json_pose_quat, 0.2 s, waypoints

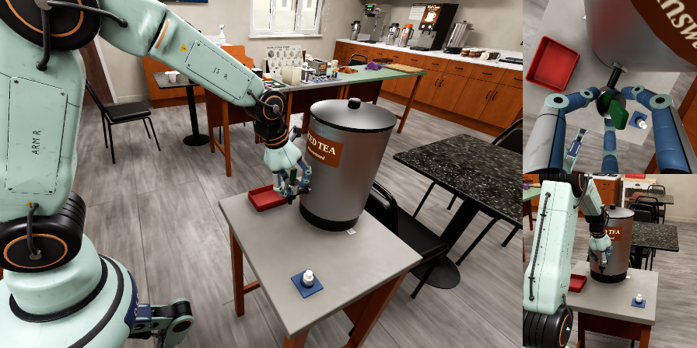R 499 25 963, 35 -2 -94, 4 -100 4, 38, tips 0 -26 147, 23 14 147, -24 14 147. Camera 211 -436 1365, 32 76 -57, 93 -37 3
{"arm": {"position": [0.499, 0.025, 0.963], "rotation": [0.016, 0.983, 0.023, 0.179], "gripper": 0.038, "thumb": [0.000, -0.026, 0.147], "index": [0.023, 0.014, 0.147], "middle": [-0.024, 0.014, 0.147]}}

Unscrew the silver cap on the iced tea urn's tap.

{"arm": {"position": [0.499, 0.026, 0.963], "rotation": [0.048, 0.964, 0.195, 0.175], "gripper": 0.023, "thumb": [0.000, -0.018, 0.144], "index": [0.015, 0.008, 0.143], "middle": [-0.013, 0.007, 0.143]}}
